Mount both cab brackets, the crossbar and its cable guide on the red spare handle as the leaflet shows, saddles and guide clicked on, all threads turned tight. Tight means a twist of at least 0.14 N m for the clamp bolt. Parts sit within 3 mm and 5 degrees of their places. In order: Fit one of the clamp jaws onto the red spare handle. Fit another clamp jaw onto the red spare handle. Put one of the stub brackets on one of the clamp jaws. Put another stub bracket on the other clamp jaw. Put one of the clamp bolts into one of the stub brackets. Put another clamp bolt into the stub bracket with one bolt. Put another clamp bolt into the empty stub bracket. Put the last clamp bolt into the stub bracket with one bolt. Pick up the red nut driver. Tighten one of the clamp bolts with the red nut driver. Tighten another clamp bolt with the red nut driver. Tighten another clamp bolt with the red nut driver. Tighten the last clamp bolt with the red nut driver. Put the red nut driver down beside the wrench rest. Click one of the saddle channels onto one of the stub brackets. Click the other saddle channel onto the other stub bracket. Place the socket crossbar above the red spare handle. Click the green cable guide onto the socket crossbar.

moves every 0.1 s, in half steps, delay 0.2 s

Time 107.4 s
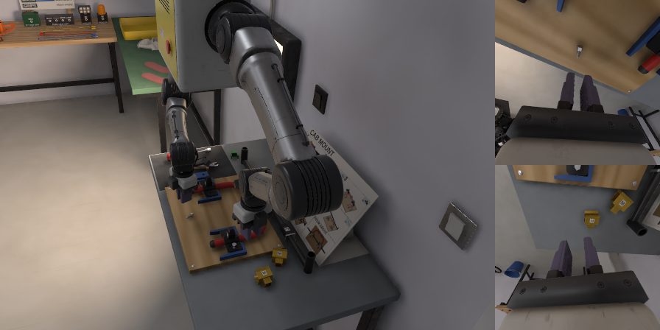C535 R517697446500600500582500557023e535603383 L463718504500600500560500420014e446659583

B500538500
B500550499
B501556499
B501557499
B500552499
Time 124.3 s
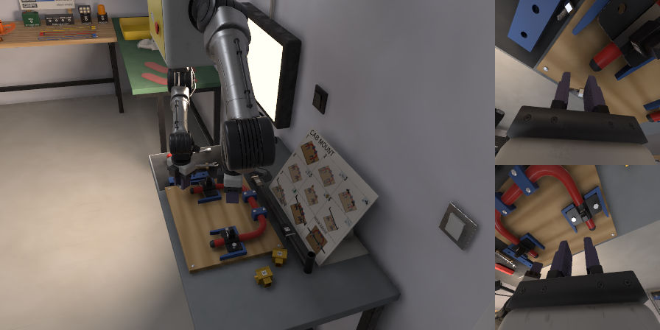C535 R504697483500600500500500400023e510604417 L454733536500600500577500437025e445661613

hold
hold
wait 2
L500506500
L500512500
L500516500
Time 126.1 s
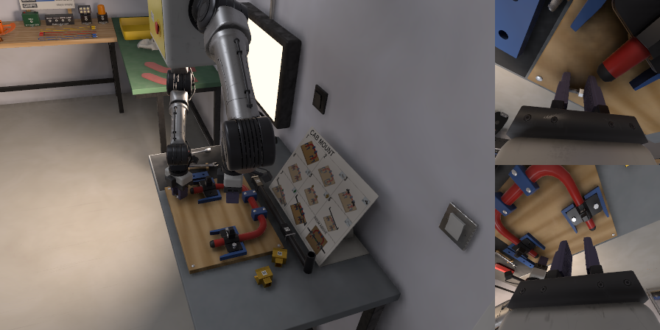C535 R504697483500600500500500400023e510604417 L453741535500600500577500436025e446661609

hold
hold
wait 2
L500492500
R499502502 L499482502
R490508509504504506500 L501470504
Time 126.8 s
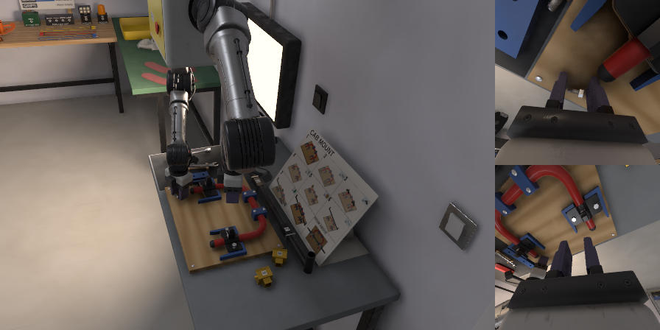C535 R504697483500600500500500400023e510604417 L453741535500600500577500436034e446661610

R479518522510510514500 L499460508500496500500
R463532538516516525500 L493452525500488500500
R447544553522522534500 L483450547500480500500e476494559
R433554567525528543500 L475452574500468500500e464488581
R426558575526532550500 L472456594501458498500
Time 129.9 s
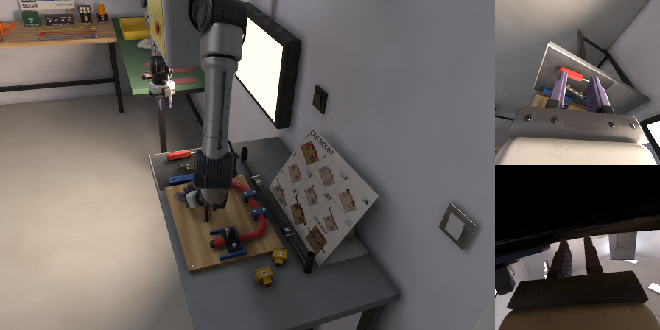C535 R455735529428544554440500420023e489650456 L425697624500600500576500565034e409602688

R488508510
R492506505
hold
hold
R500500500500500500477
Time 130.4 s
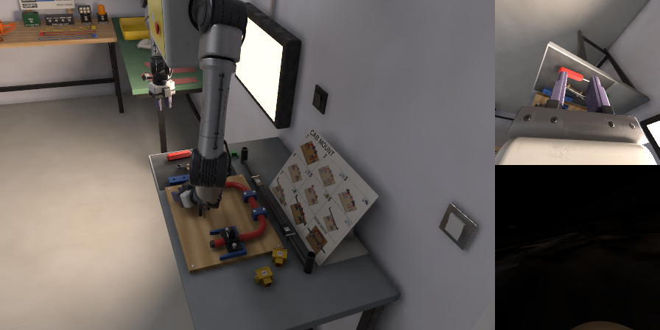C535 R451737532428544554440500420023e487651459 L425697624500600500576500565034e409602688

hold
hold
hold
hold
hold
hold
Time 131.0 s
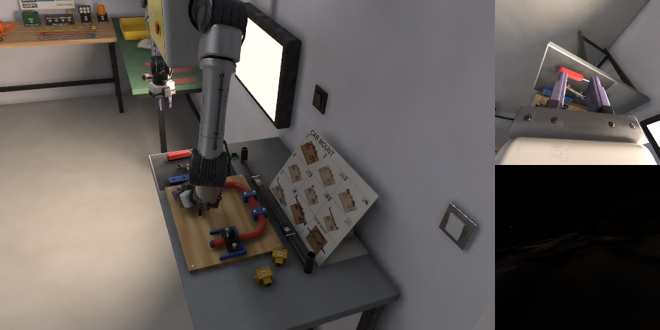C535 R451737532428544554440500420014e487651459 L425697624500600500576500565034e409602688

hold
R500492500
R502484501501498498500
R504474499505496491500
R511468500511492481500
R520468499523482461500
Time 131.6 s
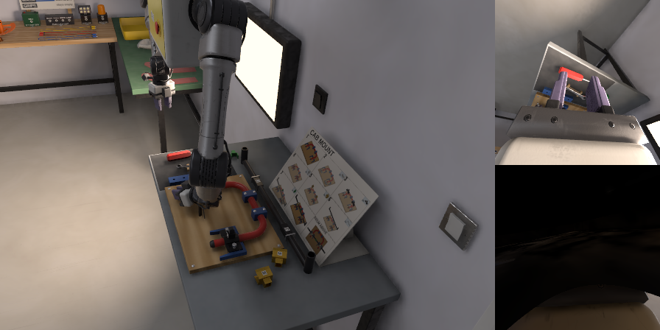C535 R451735532428545554441501420013e488650456 L425697624500600500576500565034e409602688

R528474500531472445500
R534480500535464434500
R539484499537458428500
R540488500536450426500
R542490501532446424500
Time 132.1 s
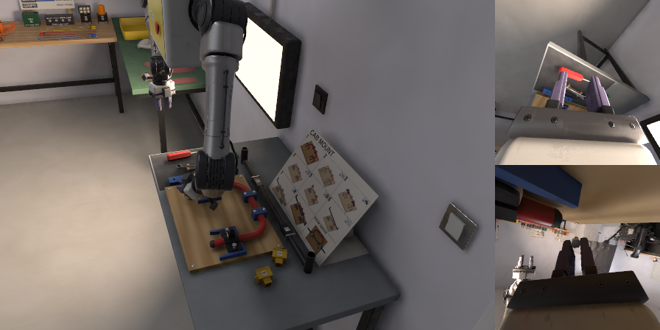C535 R459728532442564551479548415013e494644447 L425697624500600500576500565034e409602688

R542494501527442427500
R542496496522438429500
R541498498517436430500
R541500498513434430500
R541502498508430433500
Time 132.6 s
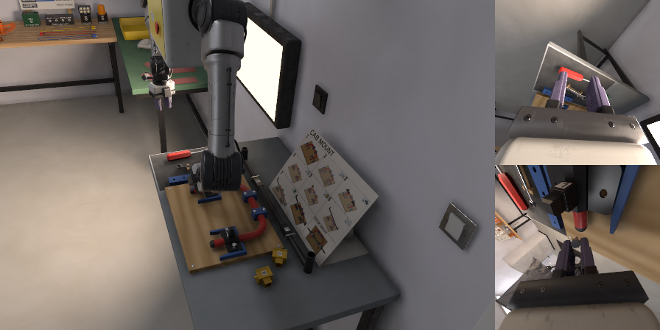C535 R470726532466583544559555441013e496642444 L425697624500600500576500565034e409602688

R544506497502428437500
R541512498497432444500 L500500500
R532516499496440452500
R523516500495456466500
R515512499495472479500
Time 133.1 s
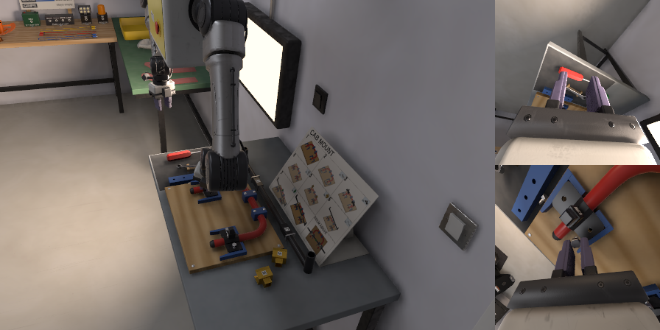C535 R481728532492594533599510496013e500644447 L425697624500600500576500565034e409602688

R507506498497488490500
hold
R500500500500500500500
hold
R500500500
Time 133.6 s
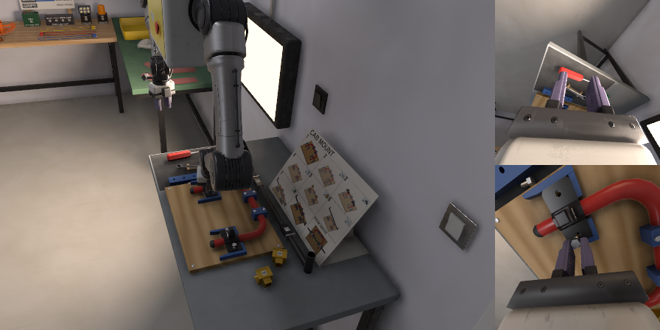C535 R483730532497595530600500509013e502645449 L425697624500600500576500565034e409602688

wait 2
R500506500
R502510501
R501516503
R501520503
R501520503
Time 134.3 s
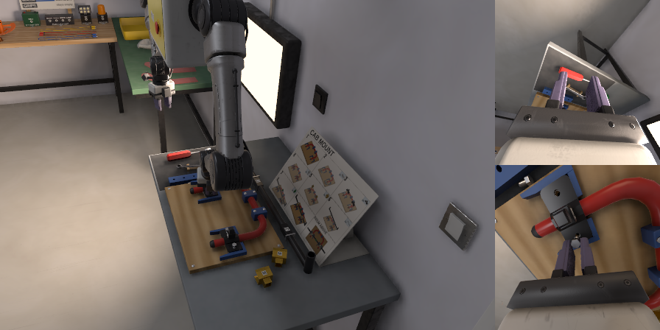C535 R483732532497595530600500509013e501646450 L425697624500600500576500565034e409602688

R501516503
R503518499
R500512500
hold
hold
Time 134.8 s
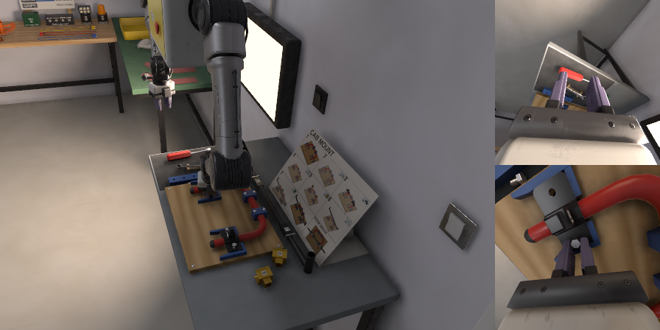C535 R483736532497595530600500509013e501647452 L425697624500600500576500565034e409602688

hold
R500500500501500498510
hold
hold
hold
hold
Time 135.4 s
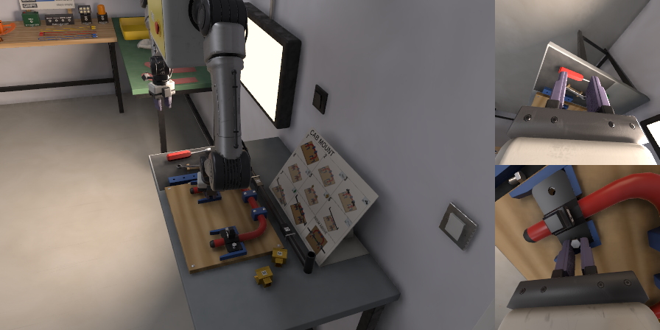C535 R483736532498595530600500509015e501647452 L425697624500600500576500565034e409602688

hold
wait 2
R500492500 L504506489500494500516
R501482496497500501500e514494492 L510514474500486500500
R509466480496500501500 L518526451500474500500
R518454462494500500500 L526536435500464500500
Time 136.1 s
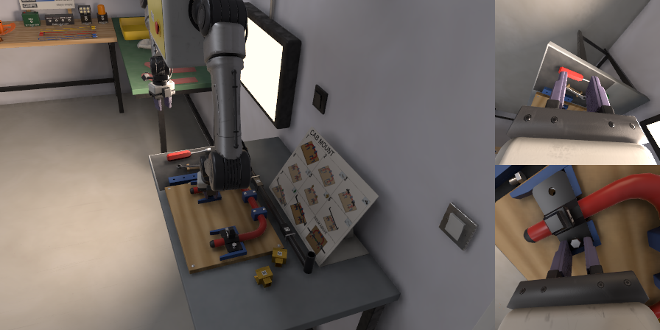C535 R483735532498595530600500509023e502646451 L425698623500600500574500567036e409605686

R523442436489498500500 L532546418500454500500
R532436418485498499500 L536550409500450500500
R539434404482500498500 L538552403500448500500
R540432397482500498500 L538552403500446500500e493586402
R540432396481500499500 L537552405500446500500
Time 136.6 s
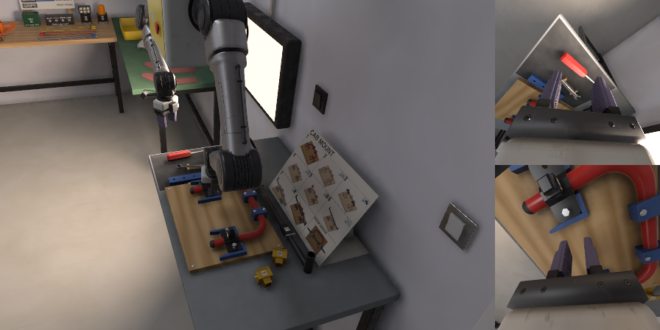C535 R491718514498598519600500510023e509633436 L435711601500600500539500592050e405628667

R544432397481500499500 L539552406500446500500
R539438404484500498500 L535552404500446500500
R533444414484500498500 L537550405500448500500
R525458437487500500500 L533546414500454500500e508540396
R519474460494500500500 L528538429500460500500e513530413
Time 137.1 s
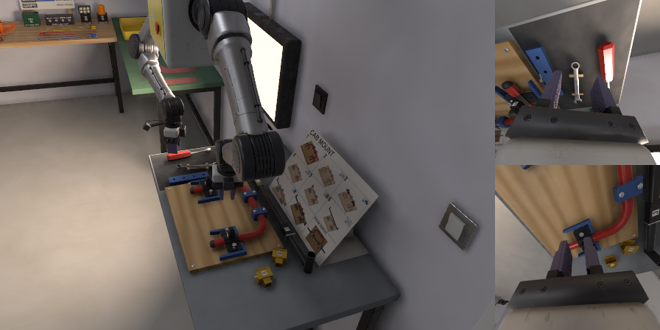C535 R501701488500600503600500510023e518609421 L445725575500600500489500599050e404645637

R509488482 L520528450500470500500
R502496494498500499500 L512518466500480500500
L505508485
hold
L500500500498500499500
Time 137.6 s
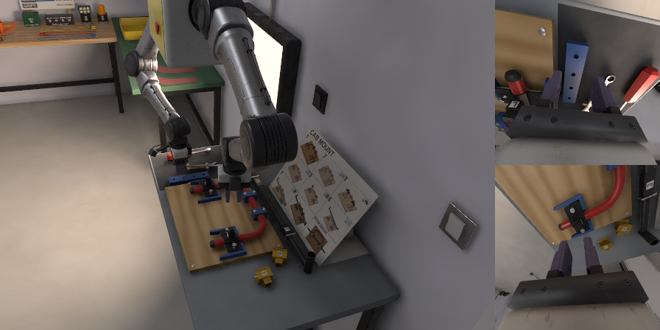C535 R504697483500600499600500510023e520603419 L450732562499600501466499594050e407650621

hold
hold
L500508500
L501518498
L503534499
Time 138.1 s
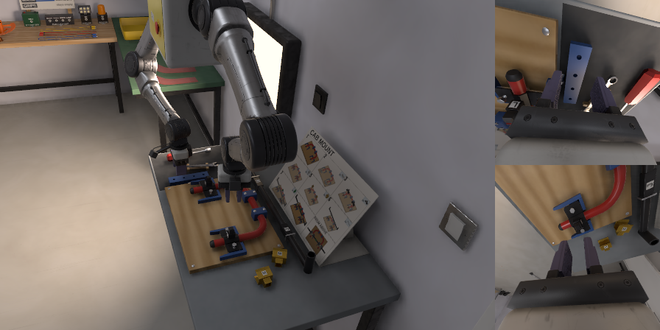C535 R504697483500600499600500510023e520603419 L450733562500600500466500594050e407650621

L503542499
L502542501
L500536500
L502528501
L506520502
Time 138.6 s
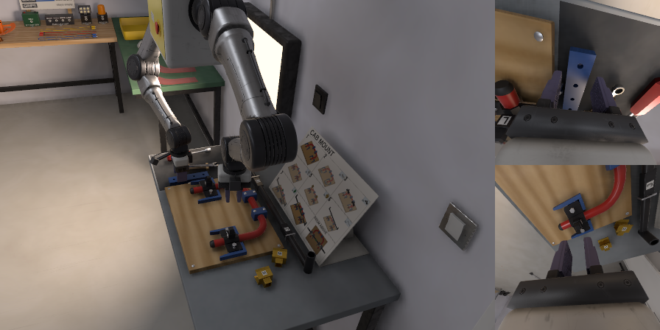C535 R504697483500600499600500510023e520603419 L450743562500600500466500594050e410652618

L513512505
L519504505
L526500510
L530500511500498500500e520508509
L532500512
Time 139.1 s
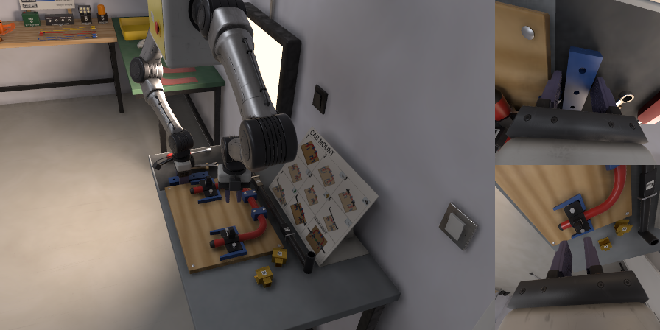C535 R504697483500600499600500510023e520603419 L454745563500600500466500594050e414654618

L532500512
L530500511
L532500512
L532500512
L530500511
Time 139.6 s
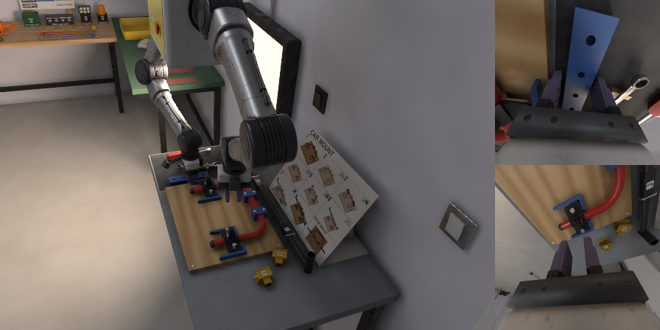C535 R504697483500600499600500510023e520603419 L462746566500600500465500594050e419656620

L530500511
L533500510
L532500512
L530500511
L531500514
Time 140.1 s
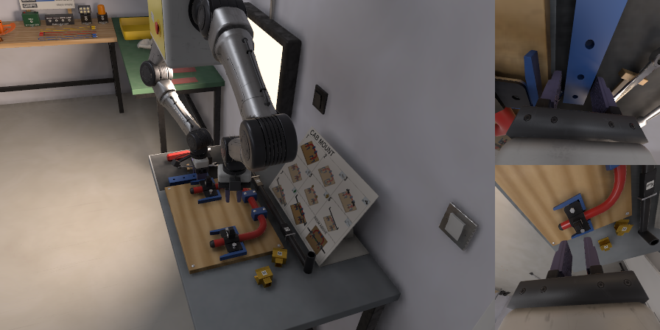C535 R504697483500600499600500510023e520603419 L470745569500600500465500594050e423657621

L530500511
L523498508
L515494505e512502509
L506482502e502498513
L500466500
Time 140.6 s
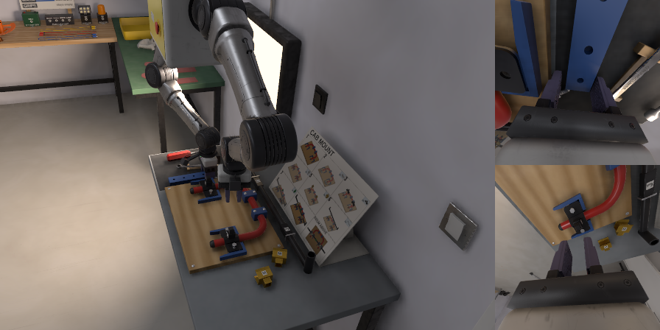C535 R504697483500600499600500510023e520603419 L478745572500600500465500594050e427658622

L496454499
L498448499
L500456500
L500472500
L500486500
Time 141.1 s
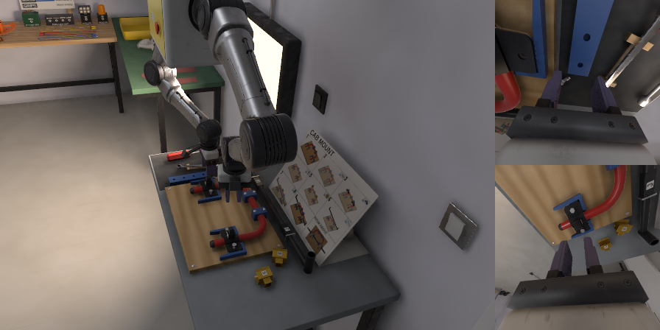C535 R504697483500600499600500510023e520603419 L478734572500600500465500594050e423657625

hold
hold
hold
hold
R497506514500500500505 L496494511500508500500
R493512531500498500500 L489486526500518500500
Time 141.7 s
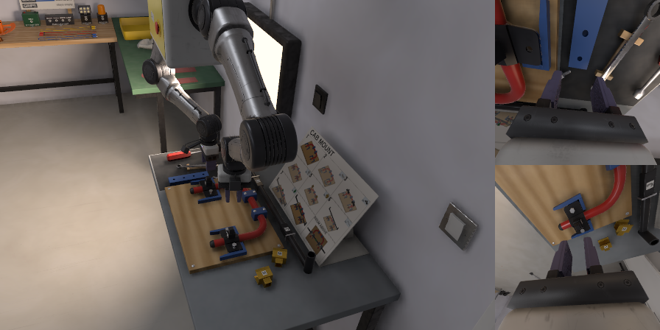C535 R504697483500600499600500510023e520603419 L478732572500600500465500594050e423656625

R486522561500494500500 L478474549500530500500
R483530581500492500500e491588548 L470464564500540500500e491474588
R481538599500492500500 L462456582500550500500e492460608
R479542609500492500500 L460452592500558500500e493448617
R475542614500490500500 L455448594500562500500e495436618
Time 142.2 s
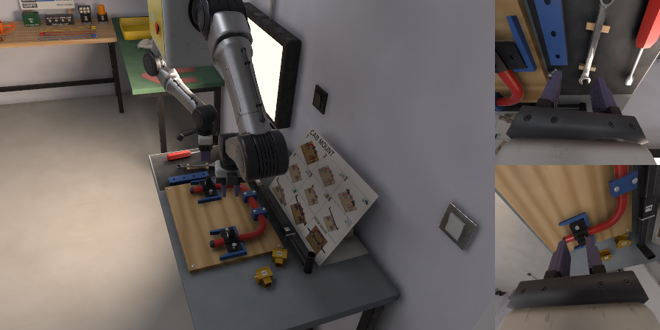C535 R500705503500600499599500515028e517622429 L470723588500600500500500600050e421650644

R475542614500490500500 L457448595500562500500
R478542613500490500500 L457448593500562500500
R478542613500490500500 L457448595500562500500
R478542613500490500500 L455448594500562500500
R476544613500490500500 L457450593500560500500
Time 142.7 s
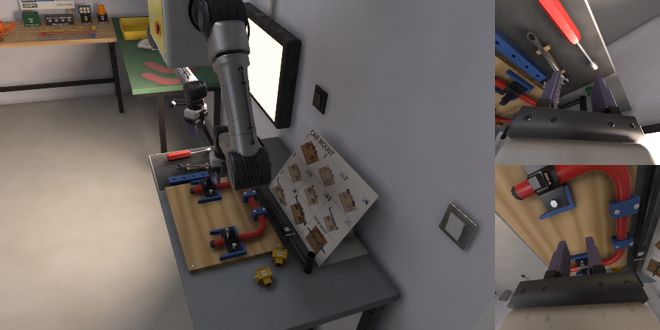C535 R493717534500600499597500525028e512647454 L458708613500600500555500583050e419630674

R477544611500490500500 L461454584500554500500
R477544609500492500500e487540610 L468460571500546500500
R478542601502492501500 L474472552500534500500
R483536587502492501500 L484482532500522500500
R486526561500494500500 L493492514500512500500
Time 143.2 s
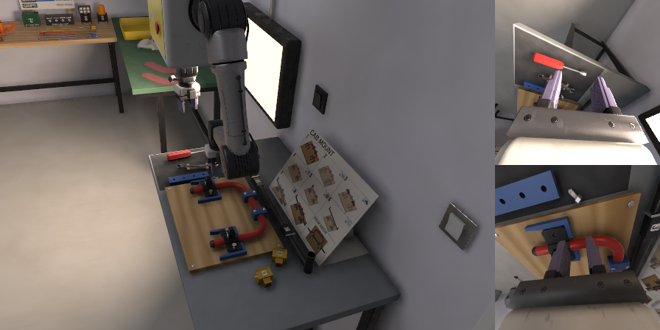C535 R487728560500600499595500532028e506659484 L449698631501600500584500555050e418605691

R494518540 L499498504
R498508518500498500500
hold
R500500500
hold
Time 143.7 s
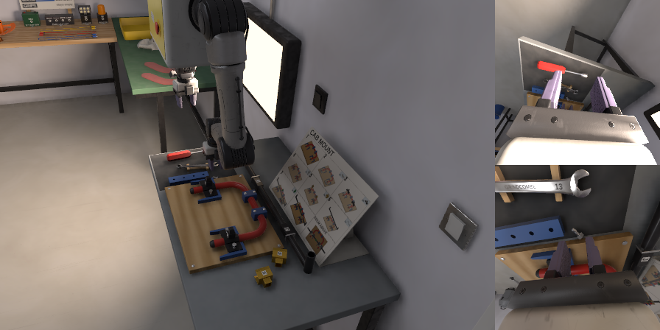C535 R485732570500600499594500535028e504661495 L448697633501600500587500550050e418603692

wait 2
R500506500
R500514500
R500524500
R500534500
R500540500502500501500
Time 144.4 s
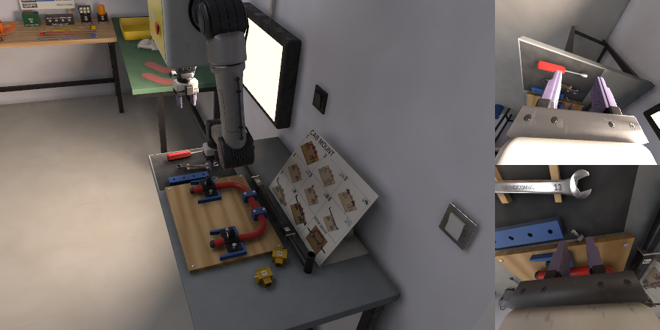C535 R485735570500600499594500535028e504661496 L448697633501600500587500550050e418603692

R501540498
R501534498
R500524500
R499516502
R502512501
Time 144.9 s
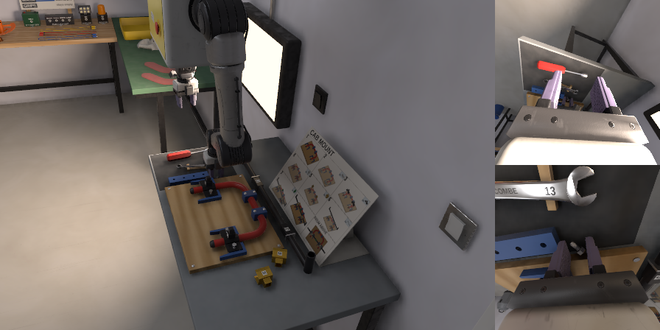C535 R485744570500600500594500535028e502661499 L448697633500600500587500550050e418603692

hold
hold
R500500500500498500472
hold
hold
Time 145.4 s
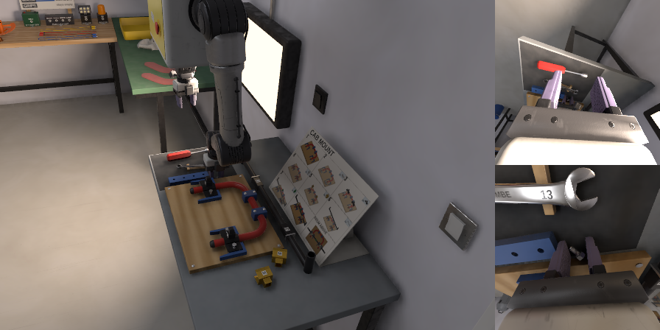C535 R485746570500600500593500536028e502661500 L448697633501600500587500550050e418603692

hold
hold
hold
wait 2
R500492500
R499484497
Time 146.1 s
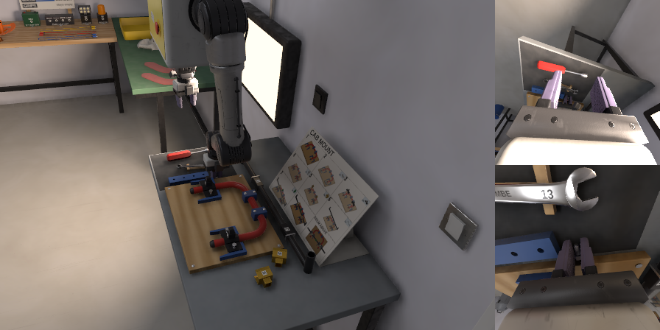C535 R485746570500600500593500536013e502661500 L448697633501600500587500550050e418603692

R499472496
R496460492500496500500
R492444482500488500500
R485436465500480500500
R477430447500468500500e529488443
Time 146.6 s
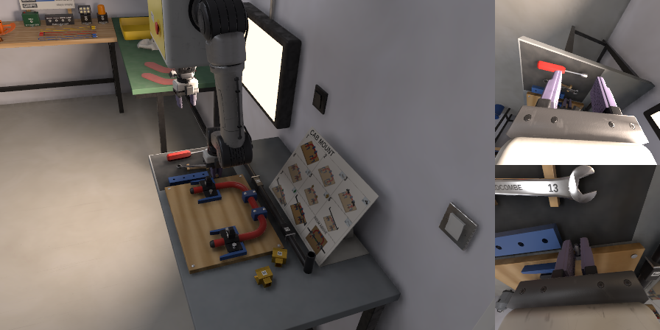C535 R485738569500600500592500538013e504661494 L448697633501600500587500550050e418603692

R470432431500458500500
R464444417498450499500
R460460406498444499500
R458486404500440500500
R457512401500440500500
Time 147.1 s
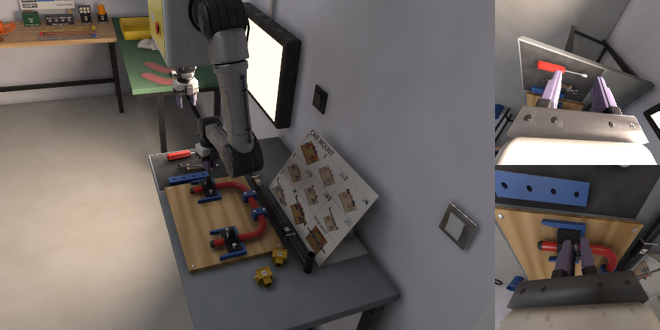C535 R476721549500600500569500572013e511656477 L448697633501600500587500550050e418603692

R457534401500440500500
R458548406499442502500
R464552417499450502500
R470546430500458500500
R479534448500468500500e505496498
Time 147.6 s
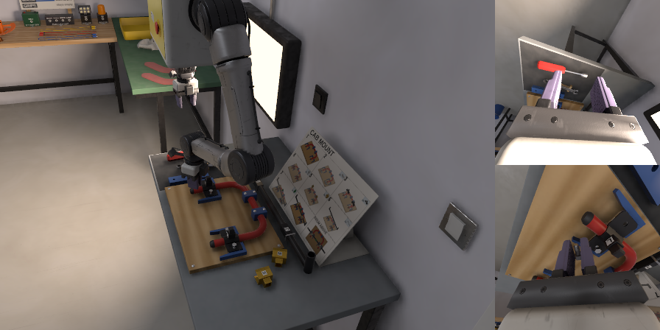C535 R467728526500600500527500596013e515652467 L448697633501600500587500550050e418603692

R485522467500480500500
R494510487500490500500
hold
hold
hold
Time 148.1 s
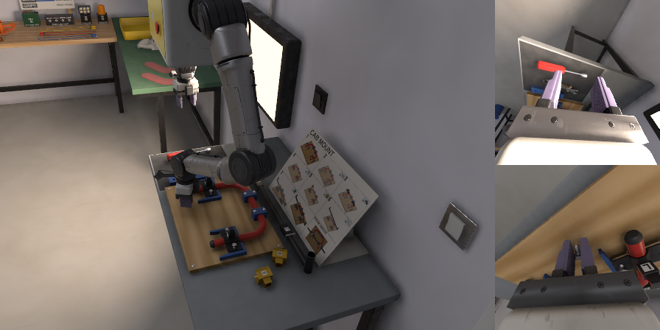C535 R462735516500600500506500600013e516651466 L448697633500600500587500550050e418603692

hold
R500504500
R500510500
R500516500498500499500
R500520500
R500520500
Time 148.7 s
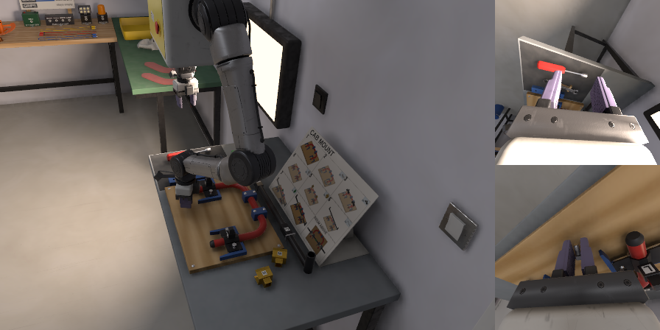C535 R463736516500600500506500600013e515652467 L448697633501600500587500550050e418603692

R498516499
R500512500
R500508500
hold
hold
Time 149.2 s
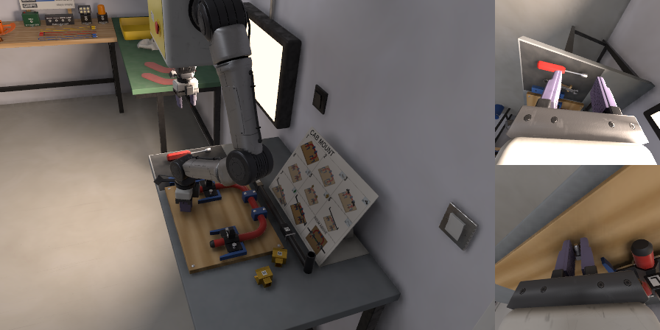C535 R462741516500600499506501600013e514653468 L448697633500600500587500550050e418603692

hold
R500500500500500500515
hold
hold
hold
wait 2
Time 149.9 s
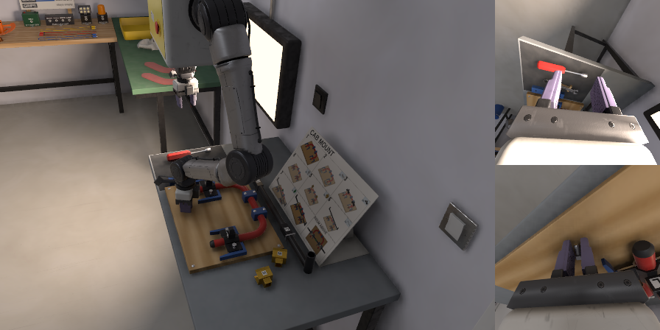C535 R462741516500600500506500600027e514653468 L448697633501600500587500550050e418603692

hold
hold
R500492500
R502482501
R503474499501508504500
R504470499499522508497
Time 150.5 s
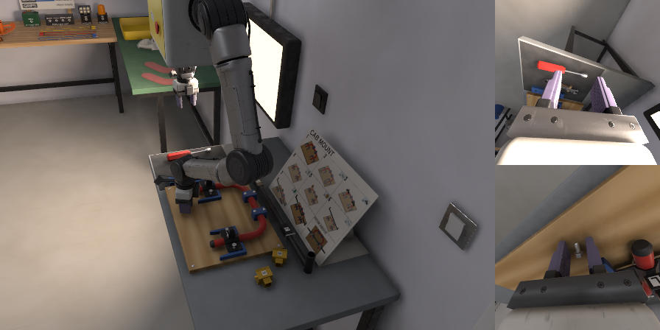C535 R462738516500600500506500600028e514652468 L448697633501600500587500550050e418603692

R507474498497542514500
R508480501497560520500
R511488500492576527500
R511492498486586531500e500482464
R513494498482588532500e502484471
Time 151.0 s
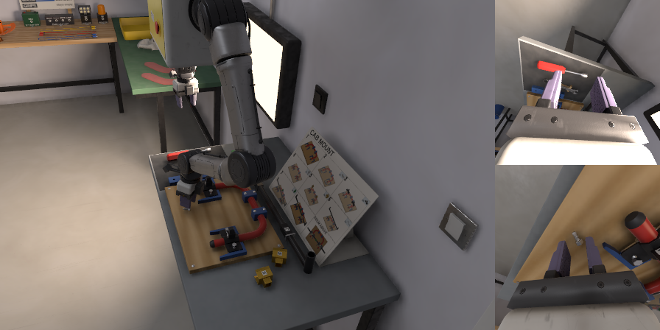C535 R465733516481598500555511583025e515648459 L448697633501600500587500550050e418603692

R513494500477588534500
R513496500471584534500
R515496499465582532500
R513498498460580532500
R511498498455578535500
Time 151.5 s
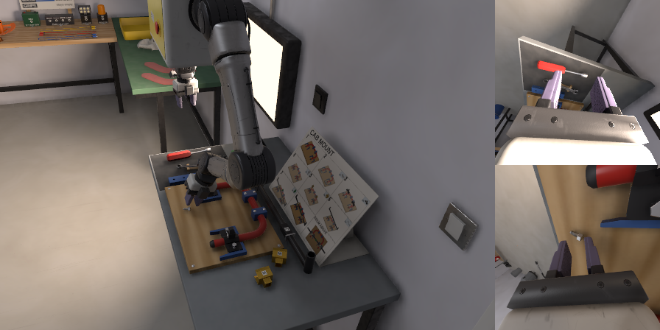C535 R468732516455590501588543521025e514645452 L448697633501600500587500550050e418603692

R515498501451574535500
R515498501447572534500
R513500500443568534500
R513500498438564535500
R515498499434560535500
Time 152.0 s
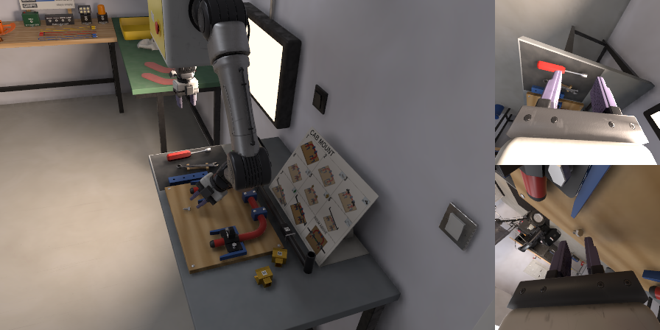C535 R472731515430572502557557441025e512645453 L448697633500600500587500550050e418603692

R515498499430556534500
R513498500433548533500
R513498500440538529500
R511498500454526521500
R506498500469516514500
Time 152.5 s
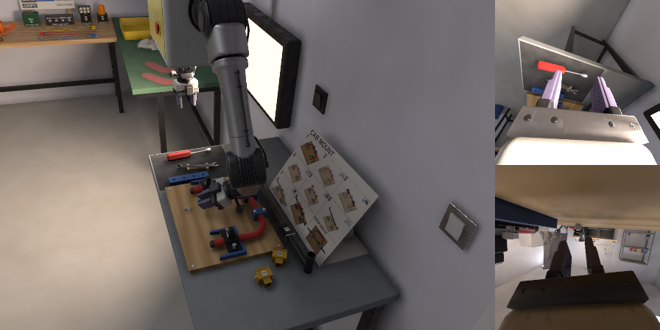C535 R475731515413549503505515401025e511649458 L448697633501600500587500550050e418603692

R503500499485508505500
hold
R500500500500500500500
hold
hold
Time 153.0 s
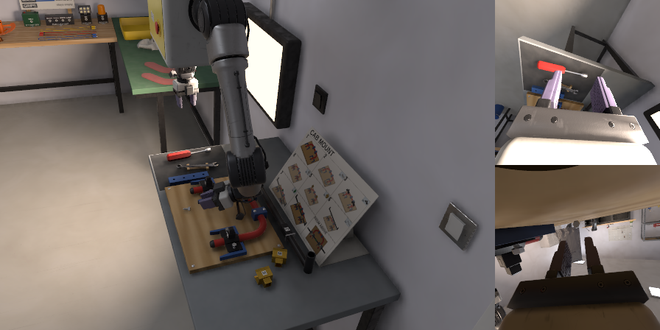C535 R476730515410544503496500400025e511649459 L448697633501600500587500550050e418603692

hold
R494504500500498500500
R485508501
R474512501500496500500
R466516500500496500500e493508512
R461518501500496500500
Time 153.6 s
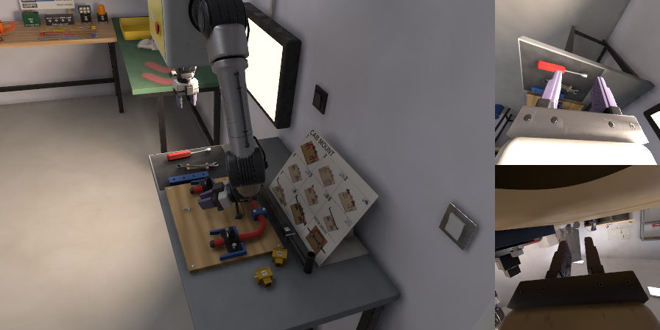C535 R474732516410544502498500400025e510650461 L448697633500600500587500550050e418603692

R461518501500496500500
R465516502
R472512500
R483508500
R490506498
